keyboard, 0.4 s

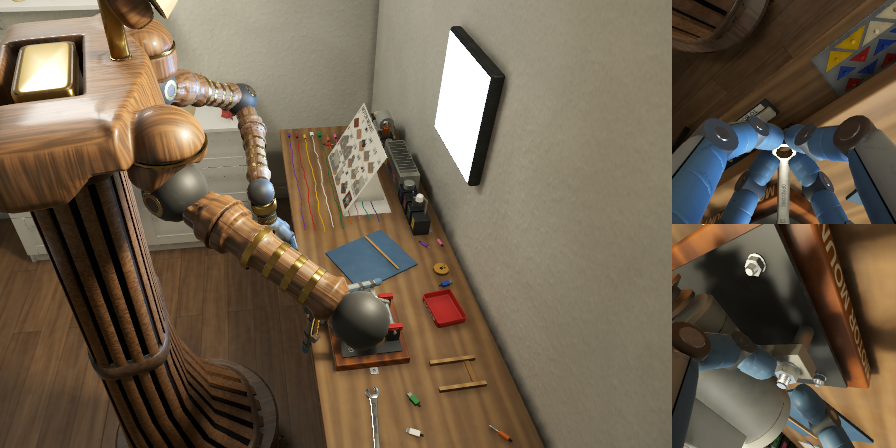R 55 1250 1059, 47 84 29, -51 0 86, 25, tips 0 -22 163, 146 0 157, 0 22 163, -146 0 158. L -155 1247 1268, 16 98 -10, -23 13 97, 13, tips 0 14 177, 14 0 177, 1 -19 177, -19 0 177. Base. Camera 2166, 2 64 77, 100 -2 0

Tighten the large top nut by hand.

R> f1 x9 thumb 0 6 0 middle 0 -6 0 L> x13
